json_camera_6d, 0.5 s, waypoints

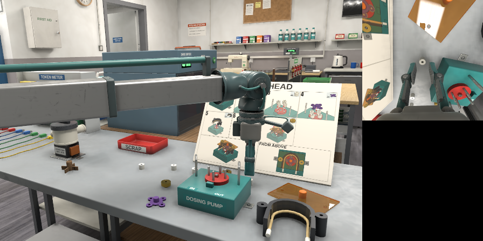R 189 129 788, 2 97 22, -25 22 -94, 30. Base. Camera 1241, -3 -97 -23
{"arm": {"position": [0.189, 0.129, 0.788], "rotation": [0.967, 0.034, -0.252, -0.253, 0.223, -0.941], "gripper": 0.030}, "base": [0.000, 0.000, 0.000]}

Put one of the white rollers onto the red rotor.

{"arm": {"position": [0.190, 0.156, 0.794], "rotation": [0.967, 0.034, -0.252, -0.253, 0.223, -0.941], "gripper": 0.030}, "base": [0.000, 0.000, 0.000]}
